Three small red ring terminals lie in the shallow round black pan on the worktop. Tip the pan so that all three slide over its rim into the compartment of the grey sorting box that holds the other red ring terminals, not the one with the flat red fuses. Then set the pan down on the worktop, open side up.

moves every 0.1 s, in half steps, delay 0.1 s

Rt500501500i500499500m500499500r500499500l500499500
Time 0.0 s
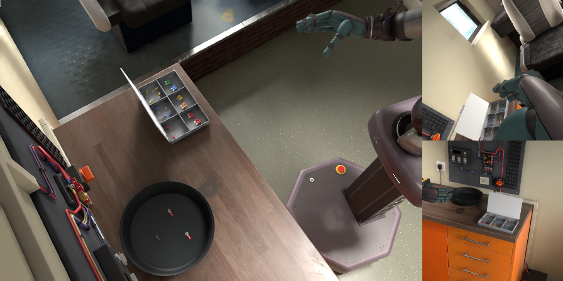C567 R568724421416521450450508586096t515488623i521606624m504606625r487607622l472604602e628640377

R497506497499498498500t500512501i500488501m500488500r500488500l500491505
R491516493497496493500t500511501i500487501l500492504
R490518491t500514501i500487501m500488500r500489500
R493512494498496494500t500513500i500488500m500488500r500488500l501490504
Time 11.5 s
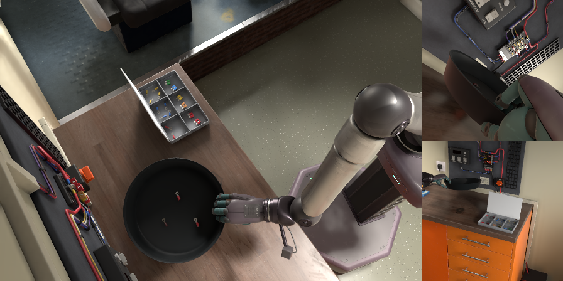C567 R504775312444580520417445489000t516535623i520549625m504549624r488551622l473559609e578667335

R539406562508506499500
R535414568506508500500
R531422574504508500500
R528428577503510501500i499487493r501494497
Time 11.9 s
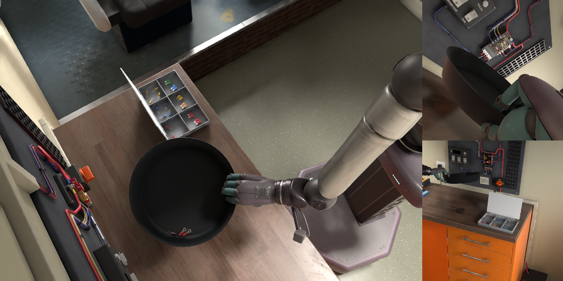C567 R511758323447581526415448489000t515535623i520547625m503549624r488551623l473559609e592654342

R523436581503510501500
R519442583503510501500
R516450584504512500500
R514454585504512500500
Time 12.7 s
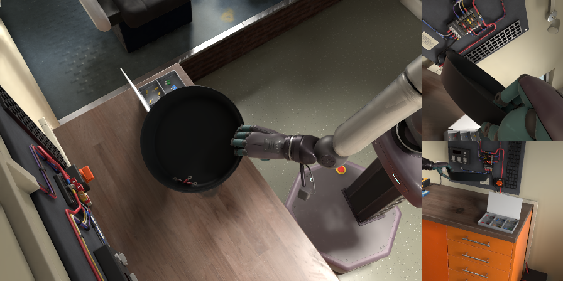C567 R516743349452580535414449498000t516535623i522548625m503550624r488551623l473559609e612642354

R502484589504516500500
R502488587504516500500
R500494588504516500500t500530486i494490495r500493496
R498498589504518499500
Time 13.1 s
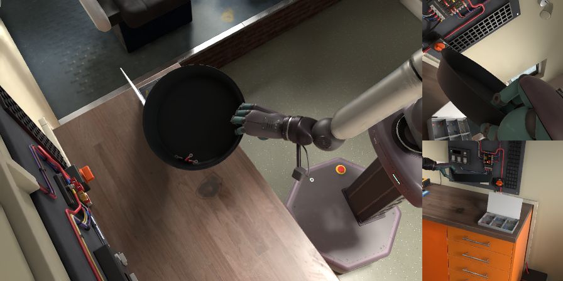C567 R517740361455580540414450504000t516534624i526547624m503549623r488551623l473560609e615641357

R496504589504520499500
R495508586504520499500i499485493
R493514582507520497500
R490520579509520496500
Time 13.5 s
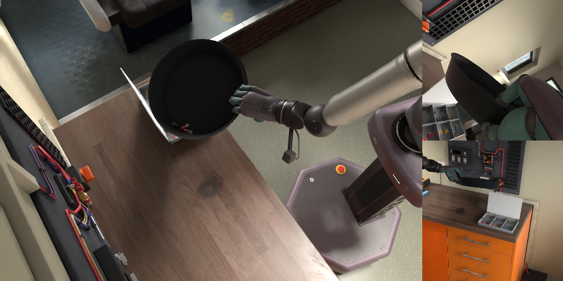C567 R516741377462580546413452513000t515536623i519549625m503550623r487550622l473559609e614641358

R487526572514522492500
R483532562519522488500e439524498
R481538550523522482500e428530492
R478546537528520478500
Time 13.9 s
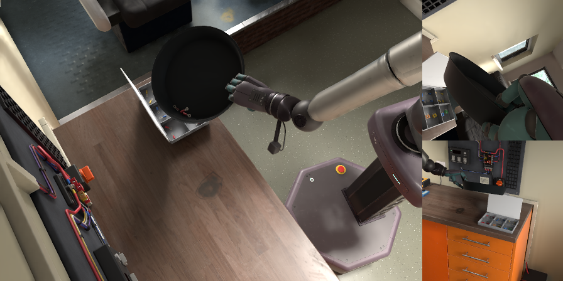C567 R514745388470579554413454519000t515536623i520549625m503550623r487551622l473559609e606644358

R476550522530516473500
R475554508531512471500
R477552496533510470500
R479550489535508469500
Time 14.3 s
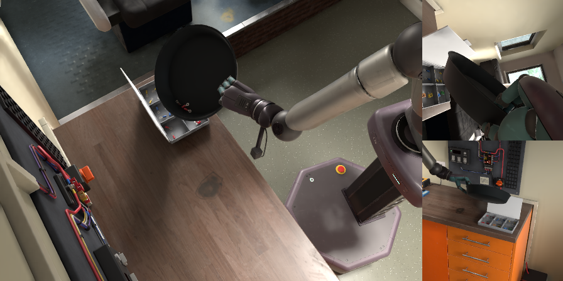C567 R511754393489571569408466521000t515536623i520549625m503550623r486551622l473559609e594650355

R479546485537508468500
R479544485537508468500
R481540484535508469500i500486494m502493496
R483538483533510470500t501528488l500499500
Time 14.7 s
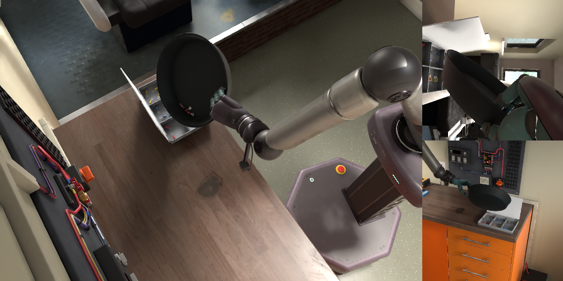C567 R507761391505557582404479520000t514536623i520548625m503550624r486552622l472559609e582659349

R483534485532510472500
R486530486531512475500
R489524489528514478500
R493518492523514482500
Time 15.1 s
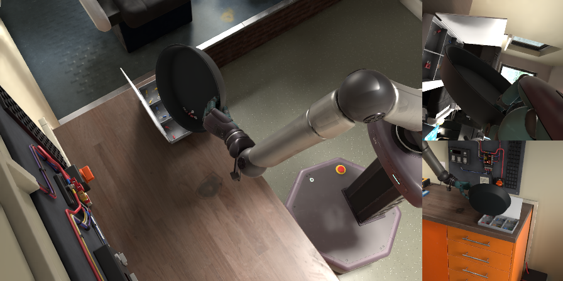C567 R505766389518540590403491523000t514535623i518547624m505550623r486553623l472559609e573669344

R494512496518512486500
R497506497512508491500
Rt502529486i501488494r503491496l500498500
R500500500504502499500
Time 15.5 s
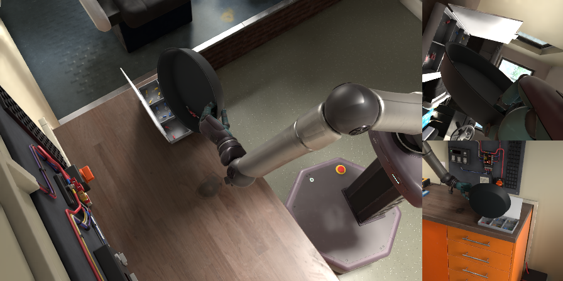C567 R504768388527531591404497529000t514535623i518547624m505550623r486553623l472559609e568677341

Rt502529487i500490495
R501498502503500501500i497494497r501491495l499497499
hold
R503498501i499492496r501490495l500497499
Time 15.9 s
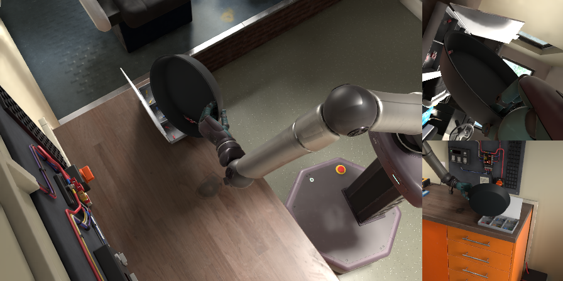C567 R504768388527529592404497529000t514535623i521547624m506550623r488553623l472558609e567678341

hold
hold
R502498499
hold
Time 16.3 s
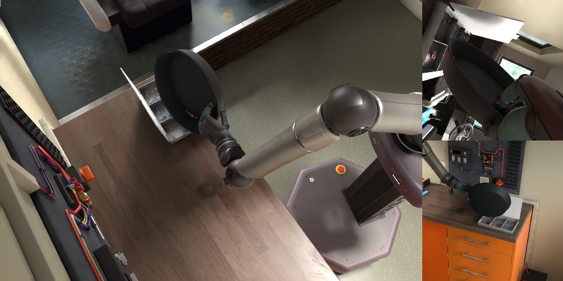C567 R504768388527529592404497529000t515536623i521548624m506550624r488553622l472558609e567678341

R502498499
hold
Rt502528487l502498500
hold
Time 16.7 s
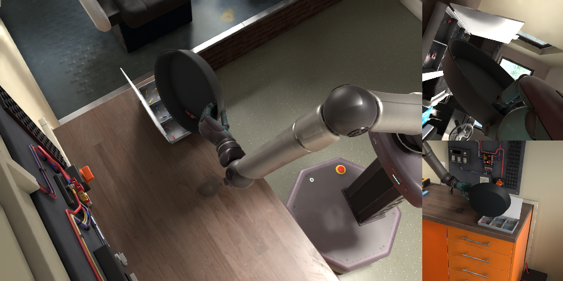C567 R504768388527529592404497529000t515536623i521548624m506550624r488553622l472558609e567678341

hold
R500498500504502499500
R497496497506504498500
R492496495510508494500
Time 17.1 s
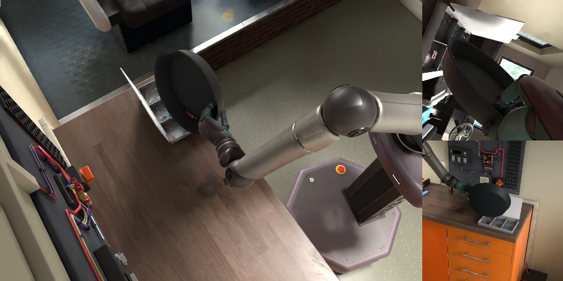C567 R504768388528529592405498530000t515536623i521548624m506550624r488553622l473558609e567678341

R486496491515512488500
R483498489518514486500
R480502486519516484500
R482502486520518486500t503528487i499492497
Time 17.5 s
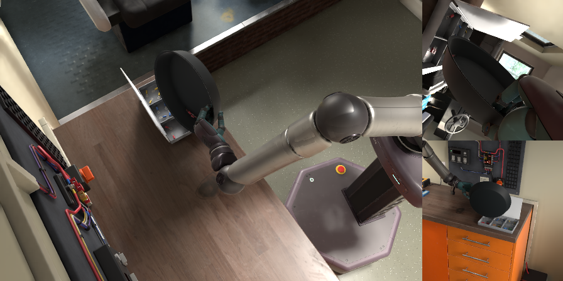C567 R502767386535520591407502536000t515536623i521548624m506550624r488553622l473558609e565683339

R482502486520518486500
R482500486518516486500
R482498488516514487500
R485498489515512490500
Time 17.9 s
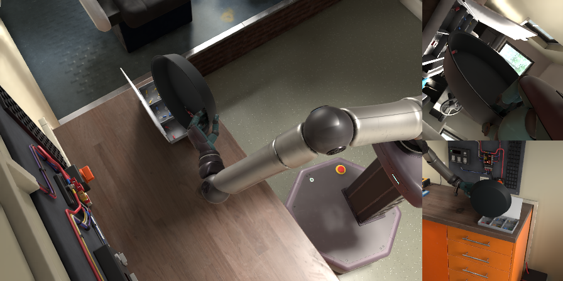C567 R499768384545508589411506545000t515536623i520548625m506550624r488553623l473557609e560693337

R485496489515512490500
R485496489515510490500
R485496489515510490500
R486496491517510489500
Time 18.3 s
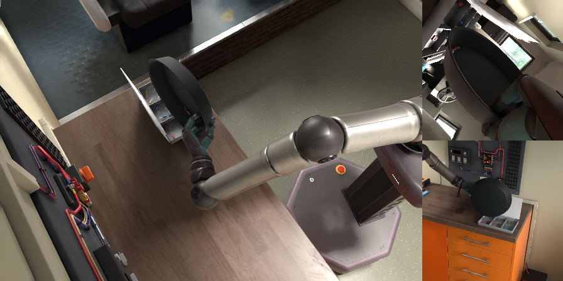C567 R496767382550499586414508550000t515536623i520547624m506550624r488553623l473557609e558701336

R487498490517510489500
R487498490519510488500
R487498490517508489500
R490498491515506490500
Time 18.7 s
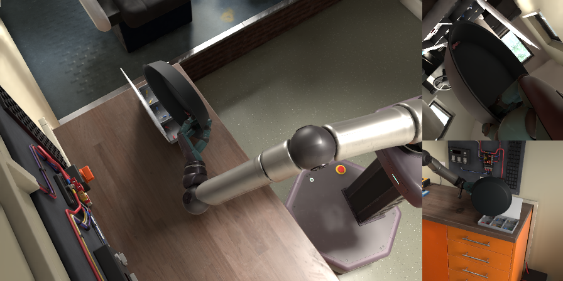C567 R494766380555487582418509556000t515535623i520547624m506550623r488553623l473556609e556711335

R493498492512506493500
R496498495509504496500
hold
hold
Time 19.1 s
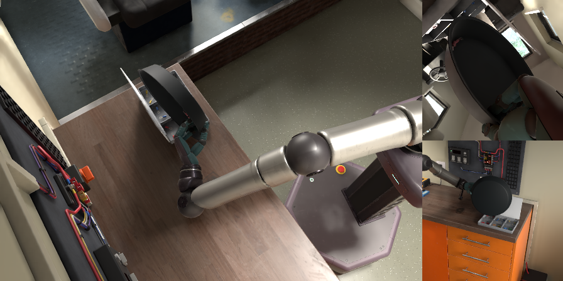C567 R492766378557479580420510559000t514535623i520547624m506550623r488553623l474556609e555718335

hold
hold
R503498503504500499500
R503498503506500498500
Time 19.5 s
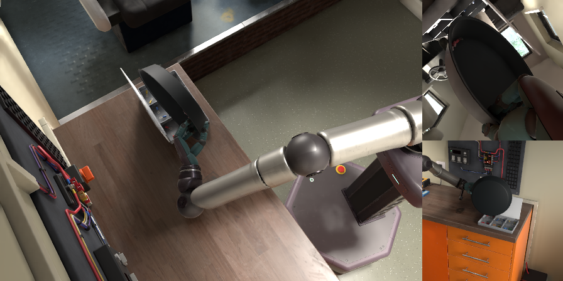C567 R492766378557479580420509560000t514535623i520547624m506550623r488553623l474556609e555719335

R500500500509500495500
R497500497512502491500t504529487r501490495l499500500
R493500494515502488500
R492500490516502487500
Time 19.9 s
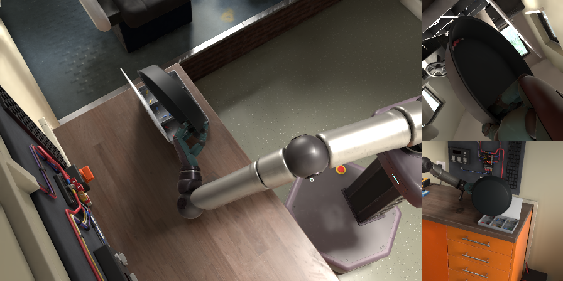C567 R492766378556473578421510560000t515535623i520547624m506550623r487553622l473556609e555722334

R493500492513502490500
R495500493510502494500
R499500496507502495500
hold
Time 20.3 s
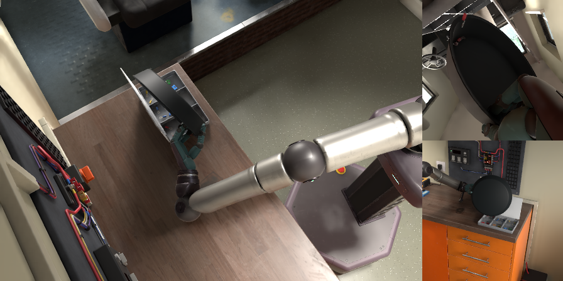C567 R490766376555465576422511562000t515535623i520547624m506550623r487553622l473556609e555729334

hold
hold
hold
hold
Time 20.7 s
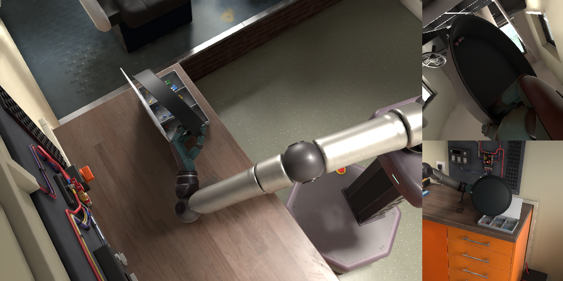C567 R490766376555463575423512562000t515535623i520547624m506550623r487553622l473556609e555731334

Rt505530486m499492496l500499500
hold
R501496504
Rm501494497l500499500
hold
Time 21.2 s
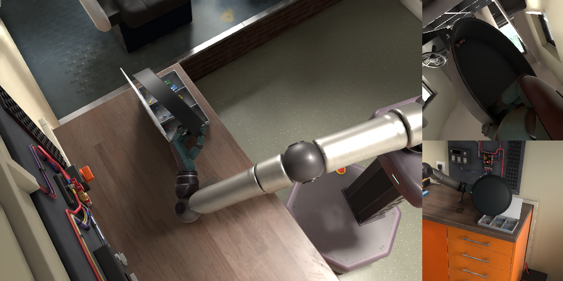C567 R490766376555463575423512562000t515535623i520547624m503550624r487552622l473555609e555731334

hold
hold
R511496500500500504500
R520494501495498508500m500493496l500499500
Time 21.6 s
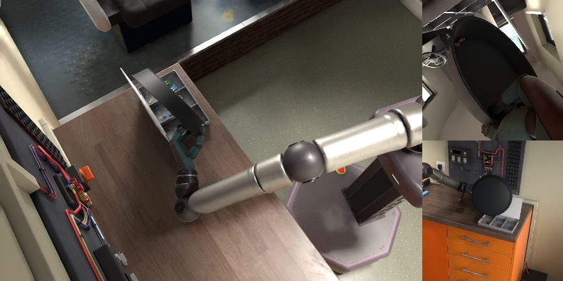C567 R490766376555463575423512562000t515535623i520547624m504550624r487552622l472554609e555731334

R533490498488498513500
R545488495483496517500
R558486490475492523500m501494497
R567488489470488527500e528366485
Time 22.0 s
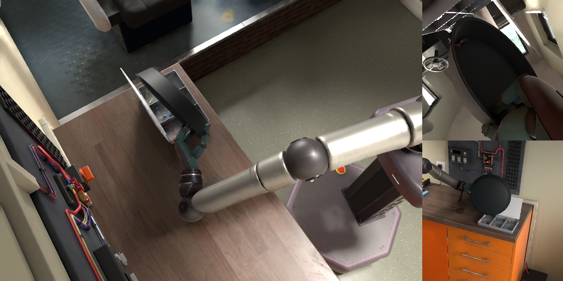C567 R493766376556470577421511561000t515535623i520547624m504550623r487552622l472553609e555721333

R571490485466484528500
R570494481464480529500
R567496478464478529500
R562498478466474528500
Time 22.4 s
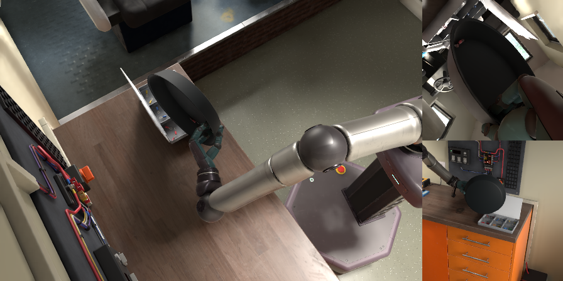C567 R502765374553489584416510554000t515535623i520547624m504550623r487552622l472553609e560700331

R557502476468474528500
R553504475468472528500
R550506474468472528500
R549506472466472528500i500492496m500494496l500498499
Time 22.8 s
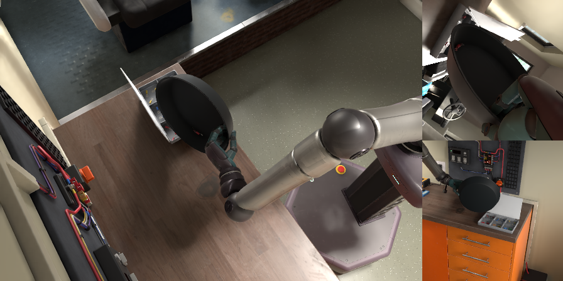C567 R512766370538516591407505537000t515535623i520547624m504550623r487552622l472554609e568683331

R549504470466474528500
R545504467466474528500
R543504466467476530500
R539508463465478531500t503528486i500488495m501494497
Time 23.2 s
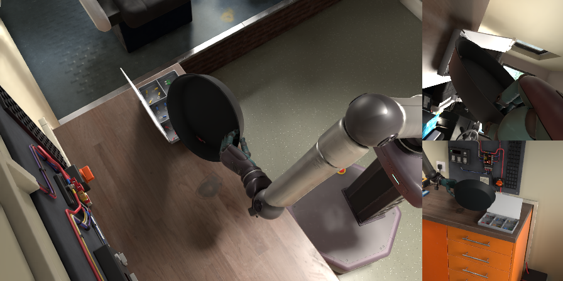C567 R518768366522535591403497524000t516537623i520549625m503550623r487551622l472554609e576671333

R536510460465478531500
R533514459464478529500
R528516457464478529500i497491497l500498500
R524518456463476527500i497493497
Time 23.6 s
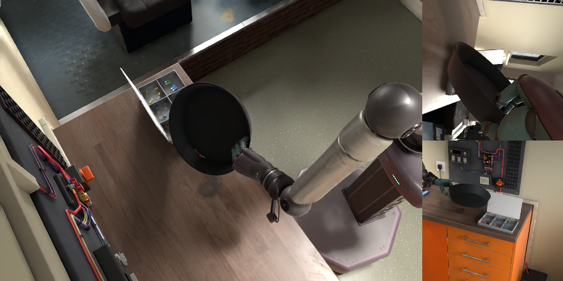C567 R523771358500556583402483512000t517537623i524549625m504550623r487551621l473554609e583664334

R519522454465474526500i497491497
R514524454464472525500t502528487i498488495l500498499
R507526452464472525500
R501526452464470523500
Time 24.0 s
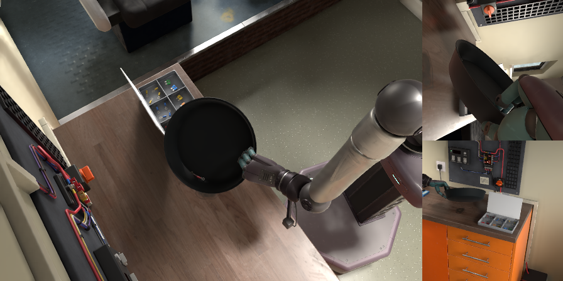C567 R525775350481570569404471503000t516537623i522550626m504550623r487550621l473554609e586661333

R494528451463470521500
R489528451462468519500i498490496
R482530449462468519500
R478528449463468516500
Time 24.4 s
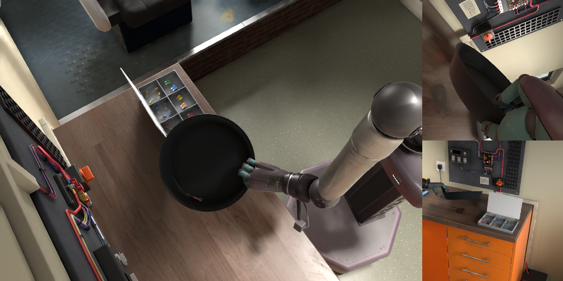C567 R524780341462579549409460494000t516537623i522550626m504550623r488550621l473553609e584663333

R474528450462468517500i497489495r501494497
R470526451461470515500
R467524453459470516500
R463520454456472515500t501527487i499485494
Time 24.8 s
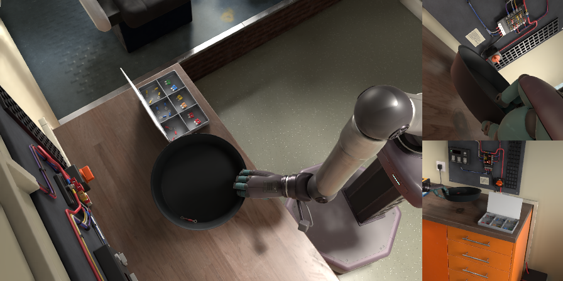C567 R520784333450582528413452489000t516537623i521550626m504550623r487550621l473553609e577668335

R462518457456476515500
R464516458456480513500i500483492m501494496
R470510462458484512500i502482491
R477506468463490510500i501483492
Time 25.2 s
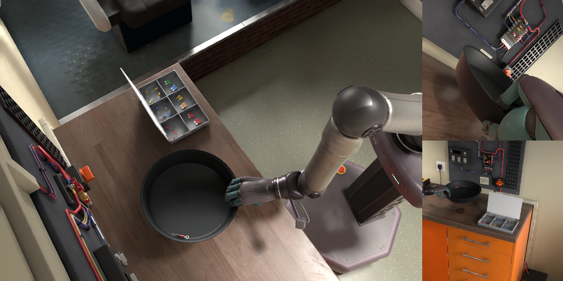C567 R513788324442582501419443489000t515538623i517551625m504550623r488549621l473552608e570676339

R482502477471494507500i498487495m500494497r501496498
R490500487479496506500
R495498493t500526487i500484493
Ri500482491m501495497r500498499
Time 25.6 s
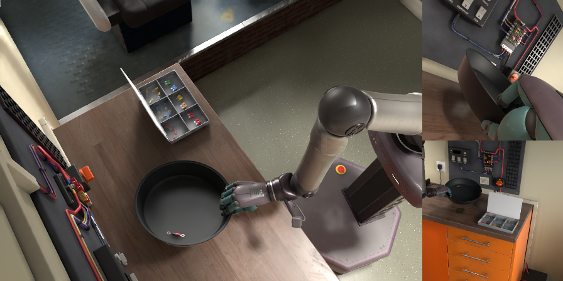C567 R509790318439577480422438497000t516538623i520552626m504549623r488547620l473552608e565681342

Rt500526487i501481491m501496498r500499500
Ri502480491
Rt498525488i501481492m501495497
Ri499483493
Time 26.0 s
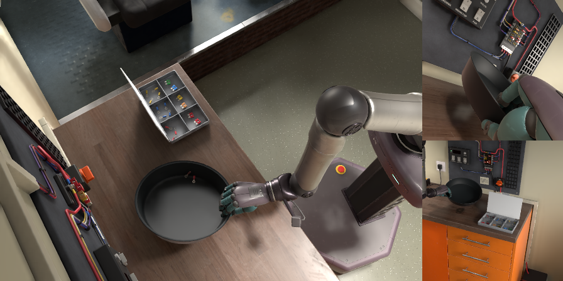C567 R508790318439576478422437498000t517538622i520551626m504549623r488546620l473552608e565682343

Ri499485494r501496498
R503498503504502500500
R504502505510502498500i497488494m500494496
R507510506524502495500t497528487i497491496
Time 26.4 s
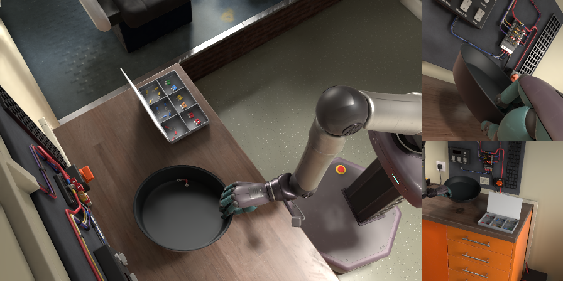C567 R508790318439576479422437498000t517536623i523549625m505549623r488548621l473552608e565681343

R509518507536504493500
R511524506543504490500t497527487i497488495m500494497
R514524509547506488500
R519506516544506487500t497526488i498485494m500494497r501495497
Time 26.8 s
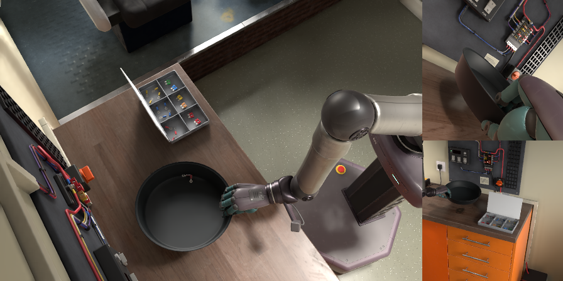C567 R510792319442581492419442489000t517537623i522551626m505549623r488548621l473552608e567680338

R524484523539508489500
R529470530529508493500
R532468537522508496500t497527487i496491496m501495497
R534472543514508497500i495494498m501496498l501499500
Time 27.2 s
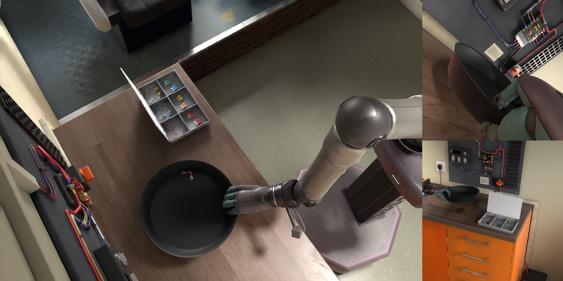C567 R513792323449585513415451481000t516536623i525549625m504549623r488549621l473553609e573675333

R534476543510508498500i496493497r501493496
R534478545508508499500i497487495m500494497
R534482545506508500500t498526488i498485493m500494496l500499500
R534484545506508500500
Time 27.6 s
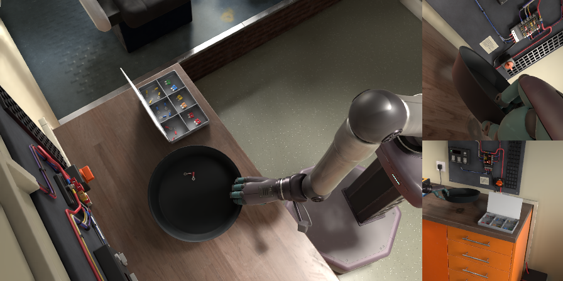C567 R518789328451585520413455481000t516537623i522551626m505550623r488549621l473553609e577670334

R533486545504508500500
R533486545504508500500
R533488545504510500500
R534490545504510500500
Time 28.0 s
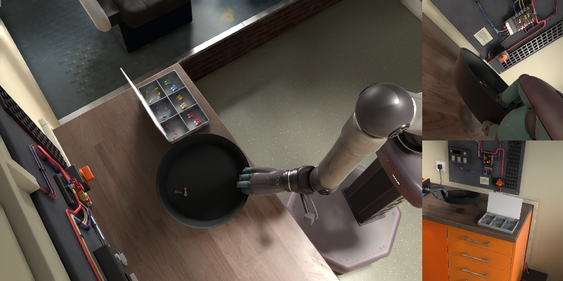C567 R523786336453585525412456484000t515537623i519550625m504550623r488549621l472552609e579667335

R532490543504510500500
R532490543504510500500t497525488i500485493m500494497r501493496l501499499
R530490544504510500500
R531490546506510500500i499487494m500495497e501492513
